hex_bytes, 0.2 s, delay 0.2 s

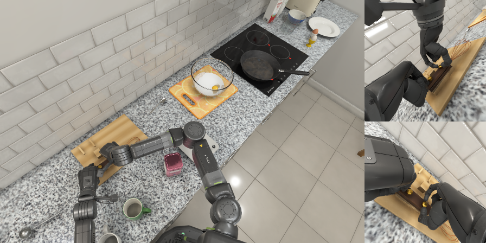R -245 999 373, 1 100 0, -77 1 64, 9, tips 19 30 106, 22 63 108, 7 44 64, -10 41 57, -22 41 51. L -299 991 313, -11 86 51, 18 52 -84, 0, tips 21 -44 80, 17 -51 125, 6 -44 75, -10 -40 66, -22 -38 60. Base. Camera 1046, 8 85 52, 100 -10 0

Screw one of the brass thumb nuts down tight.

8038108017FF7F93FEE4A8008008007F380280680081081580180E80B800800800800800800800800800FFF800800800800800800800800800800800800800800800800800800
